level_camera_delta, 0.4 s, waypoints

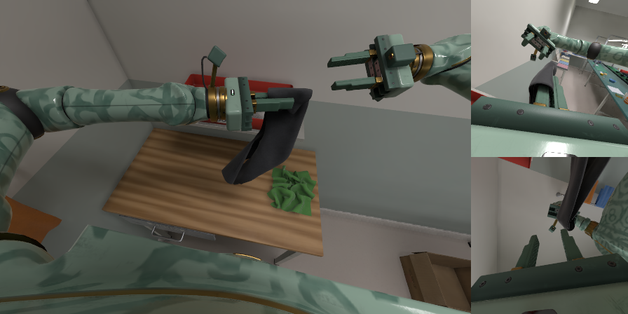R 208 199 352, -99 10 -4, 8 45 -89, 41. L 101 226 299, 100 0 6, 6 -1 -100, 4. Base. Head 11 54. Camera 1554, 0 81 58, 100 0 0

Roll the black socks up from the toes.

R508508500499511471508 L500500500500500500502 B500500500
